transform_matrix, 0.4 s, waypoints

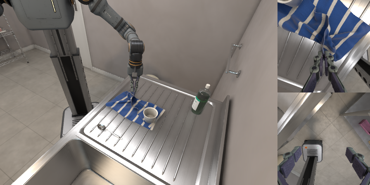R 642 -215 200, 0 0 -100, 0 -100 0, 106. L 455 401 69, 10 -4 -99, -27 -96 1, 2. Camera 1059 226 601, -71 24 -67, 28 96 5
right matrix: 1.000 0.000 -0.003 0.642 0.000 -1.000 -0.001 -0.215 -0.003 0.001 -1.000 0.200; gripper: 0.106
left matrix: 0.958 -0.270 0.097 0.455 -0.267 -0.963 -0.040 0.401 0.104 0.013 -0.994 0.069; gripper: 0.002

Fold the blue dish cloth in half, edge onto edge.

right matrix: 1.000 0.000 -0.001 0.641 0.000 -1.000 0.000 -0.216 -0.001 0.000 -1.000 0.201
left matrix: 0.990 -0.073 0.121 0.451 -0.069 -0.997 -0.035 0.380 0.124 0.026 -0.992 0.089; gripper: 0.000
